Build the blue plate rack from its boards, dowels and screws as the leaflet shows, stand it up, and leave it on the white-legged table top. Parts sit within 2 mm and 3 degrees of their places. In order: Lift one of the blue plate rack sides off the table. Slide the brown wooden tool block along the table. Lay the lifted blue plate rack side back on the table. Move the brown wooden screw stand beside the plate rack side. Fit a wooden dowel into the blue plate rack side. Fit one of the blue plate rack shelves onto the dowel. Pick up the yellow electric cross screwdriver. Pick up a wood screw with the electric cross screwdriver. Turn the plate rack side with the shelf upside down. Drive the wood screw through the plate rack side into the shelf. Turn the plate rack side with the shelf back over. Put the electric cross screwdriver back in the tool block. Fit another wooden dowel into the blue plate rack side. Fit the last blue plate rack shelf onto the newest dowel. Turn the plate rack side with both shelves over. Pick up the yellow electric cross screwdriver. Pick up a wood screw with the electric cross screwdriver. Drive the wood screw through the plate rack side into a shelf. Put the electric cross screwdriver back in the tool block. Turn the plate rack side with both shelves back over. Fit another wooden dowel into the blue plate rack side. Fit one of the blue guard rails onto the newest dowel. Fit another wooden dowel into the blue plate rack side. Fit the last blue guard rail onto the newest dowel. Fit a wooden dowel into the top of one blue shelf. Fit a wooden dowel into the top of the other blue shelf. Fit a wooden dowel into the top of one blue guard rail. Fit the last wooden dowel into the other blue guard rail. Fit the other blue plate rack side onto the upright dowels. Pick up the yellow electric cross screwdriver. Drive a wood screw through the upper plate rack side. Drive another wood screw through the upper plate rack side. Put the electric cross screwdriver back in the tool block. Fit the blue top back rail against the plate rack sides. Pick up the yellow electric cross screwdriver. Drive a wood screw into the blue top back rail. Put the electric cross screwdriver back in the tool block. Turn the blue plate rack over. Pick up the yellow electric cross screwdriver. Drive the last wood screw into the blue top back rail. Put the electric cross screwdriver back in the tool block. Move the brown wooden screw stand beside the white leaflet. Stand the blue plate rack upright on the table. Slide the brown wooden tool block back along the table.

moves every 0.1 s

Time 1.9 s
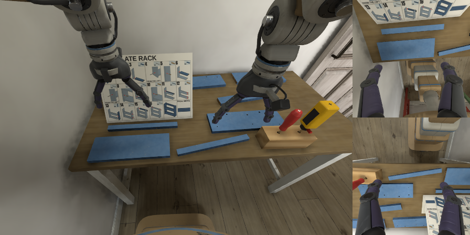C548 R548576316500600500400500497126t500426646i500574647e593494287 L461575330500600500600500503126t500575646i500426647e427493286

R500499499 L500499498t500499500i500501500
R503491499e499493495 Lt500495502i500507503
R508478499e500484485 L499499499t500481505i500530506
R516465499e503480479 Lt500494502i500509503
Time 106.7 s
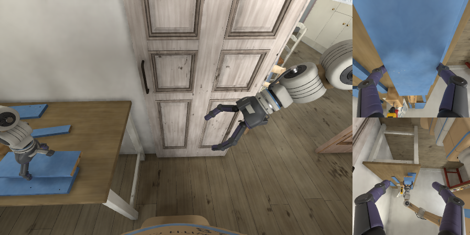C548 R529588315429570497504500400094t500444646i500555646e623554289 L353648316466594500502500400103t500561646i500442646e376551274

B462551499
B462550499
B461551499
B461551499
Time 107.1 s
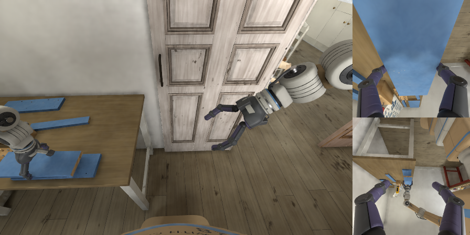C548 R529588315429570497504500400094t500444646i500555646e620554287 L354648316466594500502500400103t500561646i500442646e374551272

B461551499
B462549499
B464548499
B466546500
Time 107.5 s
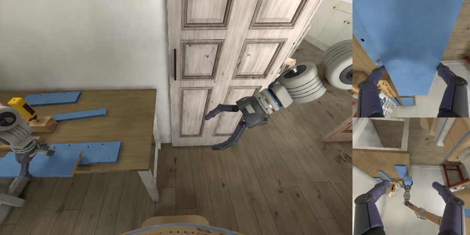C548 R529588315429571497504500400094t500444646i500555646e623554289 L354648316466594500502501400103t500561646i500442646e376551274

B467543500
B467542499
B470539499
B473536499
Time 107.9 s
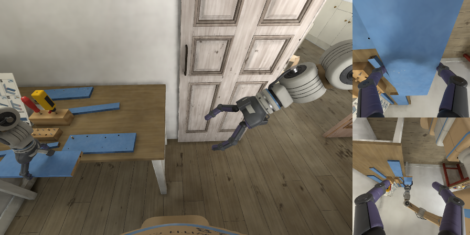C548 R529588315429571497504500400094t500444646i500555646e622554289 L354648316466594500502501400103t500561646i500442646e376551274

B475534499
B477531499
B479527500
B483522500
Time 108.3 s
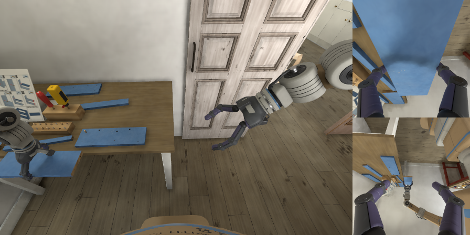C548 R529588315429571497504500400094t500444646i500555646e622554288 L354648316466594500502500400103t500561646i500442646e376551273

B486518500
B489514500
B492511499
B495506499
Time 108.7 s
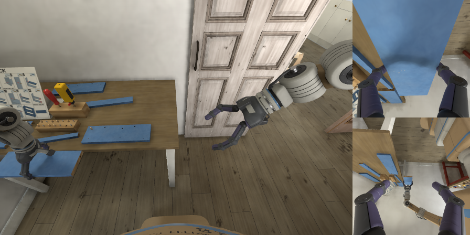C548 R529588315429571497504500400094t500444646i500555646e621554287 L354648317466594500502501400103t500561646i500442646e375551273

B499503500
B504507500
B509516500
B514526500
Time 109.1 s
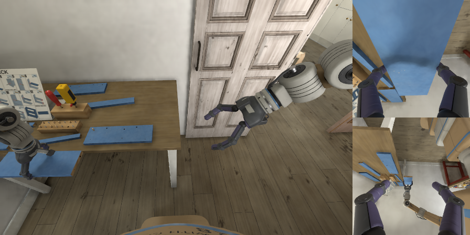C548 R528588315429570497504500400094t500444646i500555646e620554287 L353647317465594500502501400103t500561646i500442646e374551272

B519535500
B523544499
B526550499
B529555499
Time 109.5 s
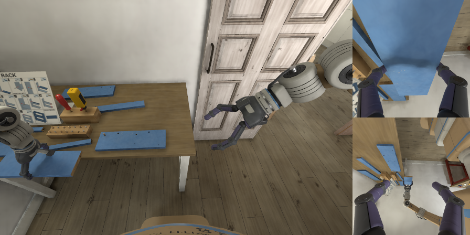C548 R529588315429570497504500400094t500444646i500555646e622554286 L353648316466594500502500400103t500561646i500442646e377551271

B530557499
B531559499
B530557500
B528554500
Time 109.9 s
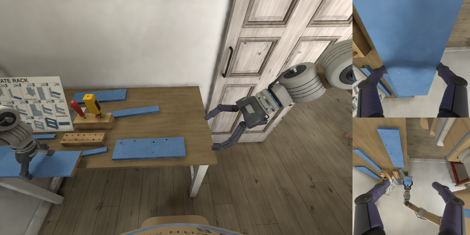C548 R529588315429571497504500400094t500444646i500555646e623554285 L354648316466594500502500400103t500561646i500442646e377551270

B525549499
B521541499
B517533500
B512523500
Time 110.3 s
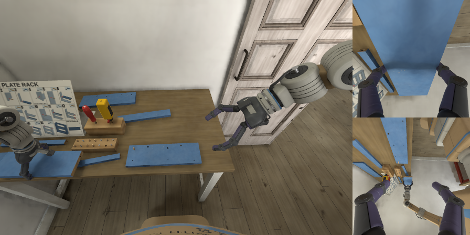C548 R530588314429571497504500400094t500444646i500555646e623554285 L354648316466594500502500400103t500561646i500442646e376551271

B507514500
hold
hold
hold
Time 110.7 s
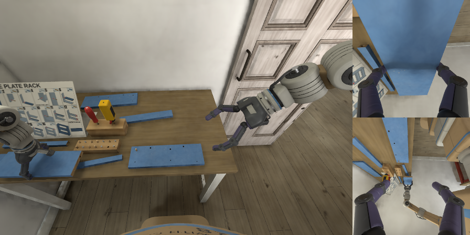C548 R529588314429570497504500400094t500444646i500555646e621554286 L354648316466594500502501400103t500561646i500442646e374551271

hold
hold
R500499499 L513491501500500494500
L528483503501500487500t500455495i500568482
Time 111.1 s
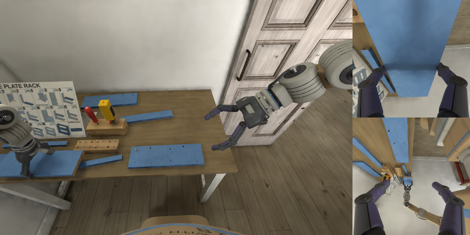C548 R529588315429571497504500400094t500444646i500555646e620554287 L358646317471596500502501400103t500561646i500442646e374551271

L539476505501500482500
L545471506501500478500
L545467507501499478500
L544466507501499478500e499485500
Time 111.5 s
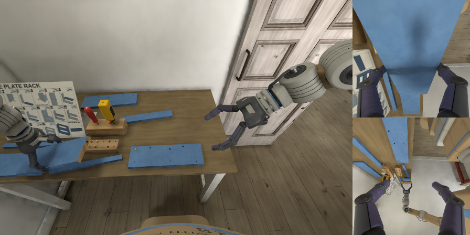C548 R529588315429570497504500400094t500444646i500555646e620554287 L376635320501600502503502400103t500561646i500442646e371546269

L544465507501500478500e500483502
L544464506501500478500e500484502
L544465505500500478500e503490502
L546465506500500477500e503494505
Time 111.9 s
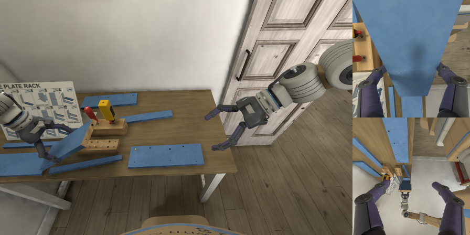C548 R529588315429570497504500400094t500444646i500555646e620554287 L395621323533594503504502400103t500561646i500442646e370540269

L547467507501500476500e502498504
L547470507501500476500
L549473507501500476500
L550477507501500475500
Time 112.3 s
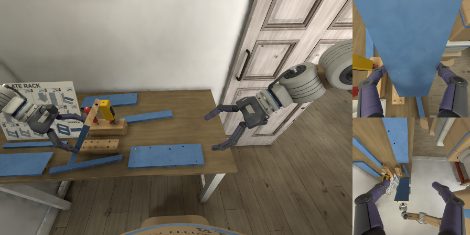C548 R529588315429570497504500400094t500444646i500555646e620554287 L416610327562578504504502400103t500561646i500442646e371541269

L550485506501500475500
L550493506501500475500
L551503507501500475500
L549511507501500475500
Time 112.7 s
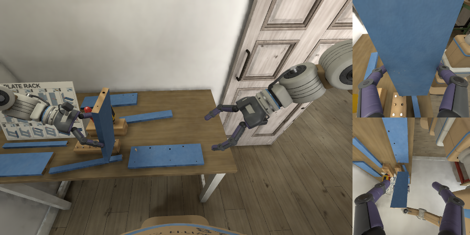C548 R529588315429570497504500400094t500444646i500555646e620554287 L438609330586552504504501400103t500561646i500442646e373551271

L541515505501500479500
L532516503501500484500
L519510501501499490500
hold
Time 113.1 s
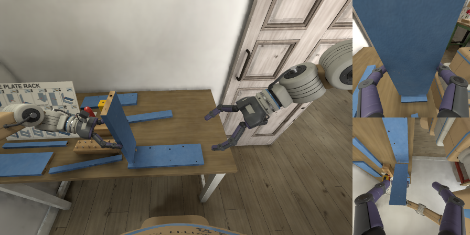C548 R529588315429570497504500400094t500444646i500555646e620554287 L449614332594534505505500400103t500561646i500442646e379563274

L502498498
L501498498500500500500
hold
hold
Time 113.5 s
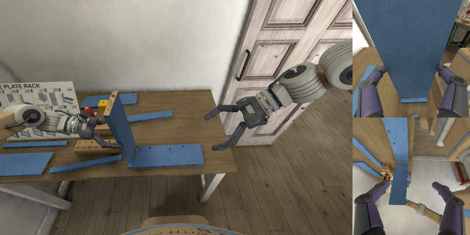C548 R529588315429570497504500400094t500444646i500555646e620554287 L449615332594534505505500400103t500561646i500442646e380563274

L502500498500500499500
L503502497
L503504497500500498500
L503503498
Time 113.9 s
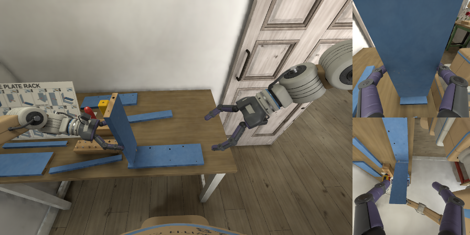C548 R529588315429570497504500400094t500444646i500555646e620554287 L450617332595532504505500400103t500561646i500442646e380565275

L502501498500499499500
hold
L500498498
hold
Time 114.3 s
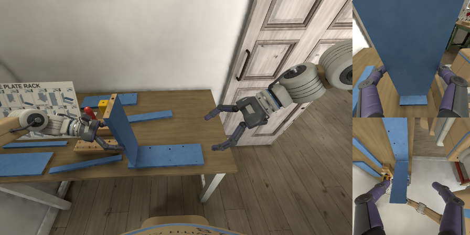C548 R529588315429570497504500400094t500444646i500555646e620554287 L450617331595531505505500400103t500561646i500442646e380566274

hold
hold
L501499499
L500501499501501500500
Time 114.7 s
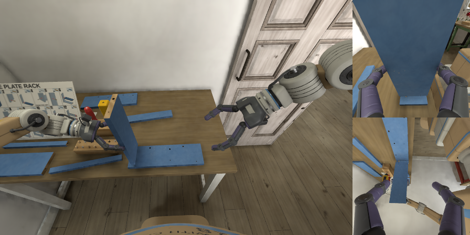C548 R529588315429570497504500400094t500444646i500555646e620554287 L450618332595531505505500400103t500561646i500442646e381566274

L500502498
L501502498
L501503498
L501503499
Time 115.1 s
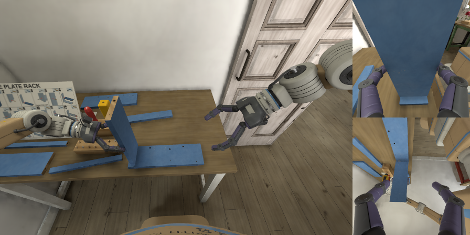C548 R529588315429570497504500400094t500444646i500555646e620554287 L450619331595531504504501400103t500561646i500442646e382566275

hold
hold
hold
L500504498
L500509498
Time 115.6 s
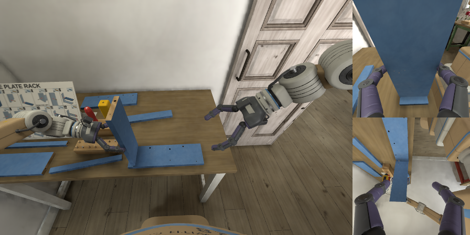C548 R529588315429570497504500400094t500444646i500555646e620554287 L450620332595531504504501400103t500561646i500442646e382567276

L500512498
L500514499
L500516498
L499517498t500453495i500566482
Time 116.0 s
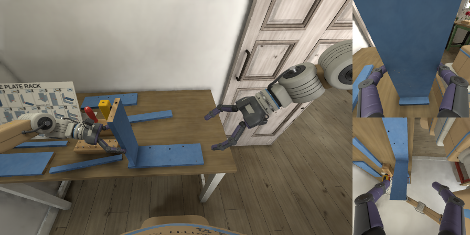C548 R529588315429570497504500400094t500444646i500555646e619554288 L450623332595530505504501400103t500562646i500443646e384568278

L499515498
hold
hold
L499505498t500464500i500552492
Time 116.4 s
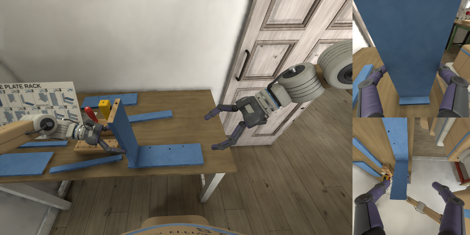C548 R529588316429570497504500400094t500444646i500555646e619554288 L450624333596529505504502400103t500562646i500443646e385569279

L499500498t500488502i500518501
L500500498499500501500t500501500i500499500
Lt500503500i500497500
Lt500504500i500495500
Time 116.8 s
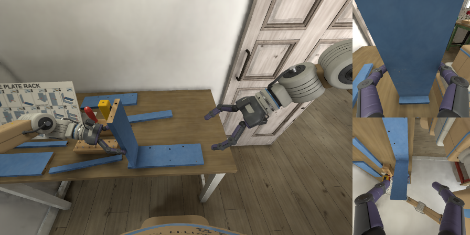C548 R529588315429570497504500400094t500444646i500555646e620554287 L450624332595531504505501400108t500566645i500441646e385568277

Lt500509500i500487500
Lt500506500i500489500
Lt500502500i500494500
Lt500498500
Li500501500
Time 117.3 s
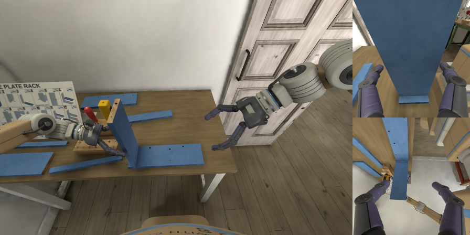C548 R529588315429570497504500400094t500444646i500555646e620554287 L450624332595531504505501400126t500572646i500429646e384568277

hold
L500499498
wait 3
L488495498
L476492497
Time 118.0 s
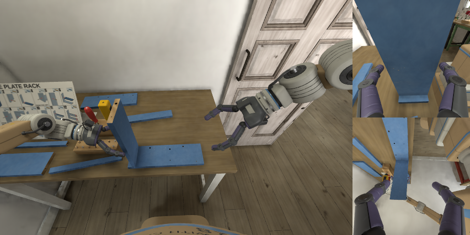C548 R529588315429570497504500400094t500444646i500555646e620554287 L448624331595531504504500400125t500571645i500430646e384568277

L471491497
L474492497
L484494498
hold
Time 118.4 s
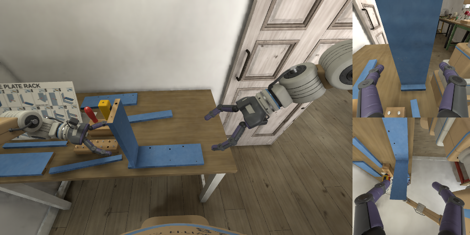C548 R529588315429570497504500400094t500444646i500555646e620554287 L437621331595531505505501400125t500571645i500430646e382564277

hold
hold
L486492499500500504500t500493501i500507501
L470484499500500508500t500487501i500513501
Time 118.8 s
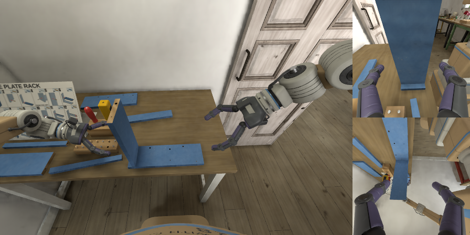C548 R529588315429570497504500400094t500444646i500555646e620554287 L435620331594533505505501400121t500569646i500431646e381562277

L459478499499500512500i500513500
L455474500499500516500t500492500i500511500
L456472502499500521500t500495500i500511500
L465473503499501524500t500496500i500512500
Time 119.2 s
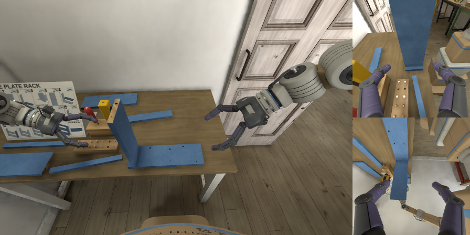C548 R529588315429570497504500400094t500444646i500555646e620554287 L416611332584554505505501400092t500556646i500447647e377546277

L481477504498501525500t500495500i500511500
L494482505498501525500t500493500i500505500
L505486505498501526500t500491500i500505500e508470506
L514489505498501526500t500491500
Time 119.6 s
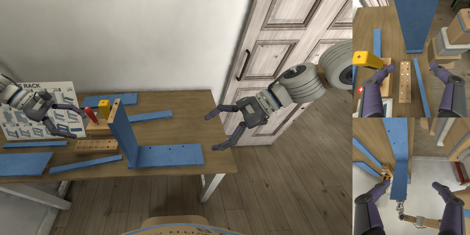C548 R529588315429570497504500400094t500444646i500555646e620554287 L410604335559580503504500400075t500548647i500457647e377531277

L519490506499501526500t500500499i500501500
L521491506499501525500t500494499i500516498
L519491506499500525500t500499500i500501500
L515491506499500524500t500495500i500505499e540476524
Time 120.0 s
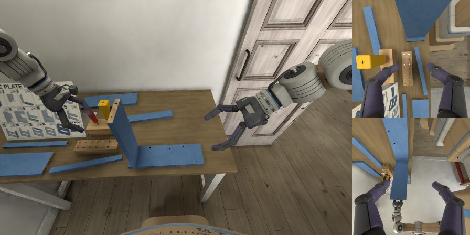C548 R529588315429570497504500400094t500444646i500555646e620554287 L417601338525597501504500400059t500542646i500466646e386522284

L508491504499500521500t500499500i500494500e540476520
L502490503499500518500i500496500e536481515
L500493500499500510500
L499497499500500503500
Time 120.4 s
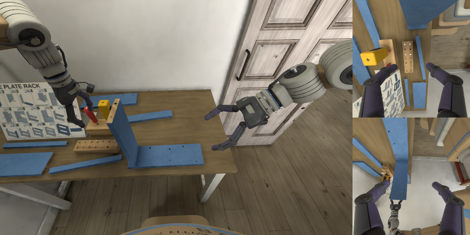C548 R529588315429570497504500400094t500444646i500555646e619554287 L418598340501600500504500400063t500541646i500461646e398514290

hold
hold
hold
hold
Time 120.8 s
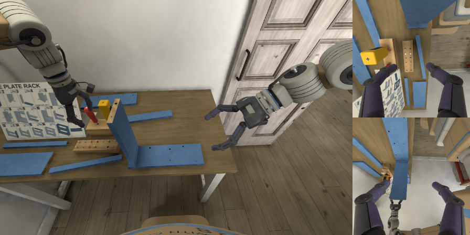C548 R529588315429570497504500400094t500444646i500555646e620554287 L418598340500600500504500400064t500541646i500461646e399514290

B502502500
B508506501
B516511501
B524516501
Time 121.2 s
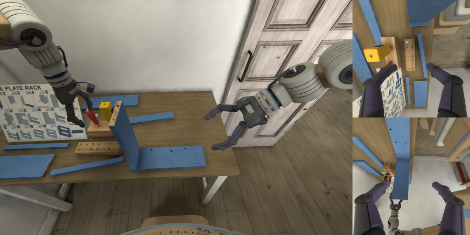C548 R528588315429570497504500400094t500444646i500555646e619554288 L417598340500600500504500400064t500541646i500461646e398514292

B530520502
B534523502
B537525502
B537525502
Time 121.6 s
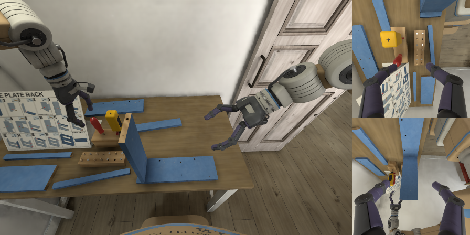C548 R529588315429570497504500400094t500444646i500555646e621554285 L418598340500600500504500400064t500541646i500461646e401514288

B535524502
B532522502
B526518502
B518512501
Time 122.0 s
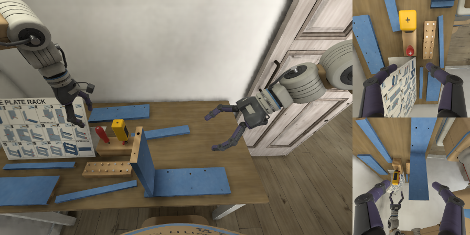C549 R529588314429571497504500400094t500444646i500555646e621554285 L418599339501600500504500400064t500541646i500461646e400514288

B510506500
hold
hold
L501499498
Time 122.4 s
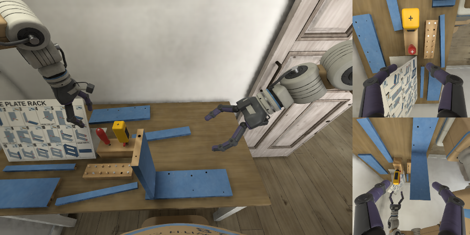C548 R529588314429570497504500400094t500444646i500555646e620554286 L418598339500600500504500400064t500541646i500461646e398514290

hold
hold
hold
hold
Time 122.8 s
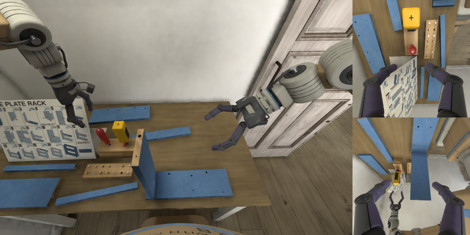C548 R529588315429570497504500400094t500444646i500555646e620554287 L418598340500600500504500400064t500541646i500461646e399514290

hold
hold
hold
L525506499
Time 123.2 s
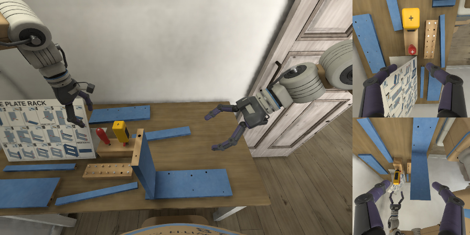C548 R529588315429570497504500400094t500444646i500555646e620554287 L419599340500600500504500400064t500541646i500461646e399514290

L549513500
L559515500
L556514499
L534508498
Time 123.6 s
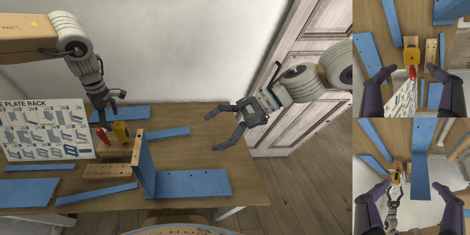C548 R528588315429570497504500400094t500444646i500555646e619554287 L442605340500600500503500400064t500541646i500461646e411519296

hold
hold
hold
L499499499
